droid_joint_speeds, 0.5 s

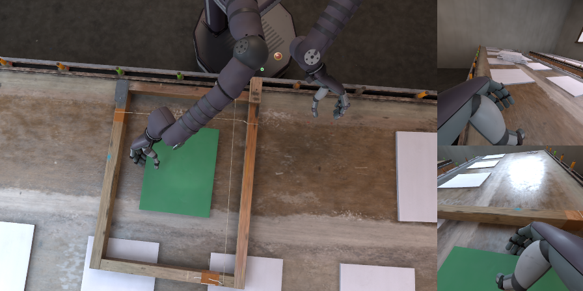R joints 18 65 -76 82 68 24 63, 345 -827 816, 54 -32 -78, -77 -57 -29, 49, tips 15 10 140, 21 74 140, 4 74 140, -13 76 136, -28 78 120. L joints -25 64 30 85 65 -68 -14, 631 -230 927, 55 -45 -70, -71 -70 -10, 52, tips 15 -8 140, 21 -75 140, 4 -75 140, -13 -76 136, -28 -79 121. Torso joints 519. Camera 605 -678 2051, -12 8 -99, 64 77 -1

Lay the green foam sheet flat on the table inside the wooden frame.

[-0.10, -0.14, -0.14, 0.10, -0.11, 0.06, -0.03, 0.47, 0.000, -0.010, -0.002, 0.000, 0.009, 0.000, 0.000, 0.012, 0.000, 0.000, 0.011, 0.000, 0.000, 0.012, 0.000, 0.00, 0.00, 0.00, 0.00, 0.00, 0.00, 0.00, 0.54, 0.000, 0.000, 0.000, 0.000, 0.000, 0.000, 0.000, 0.000, 0.000, 0.000, 0.000, 0.000, 0.000, 0.000, 0.000, 0.000]
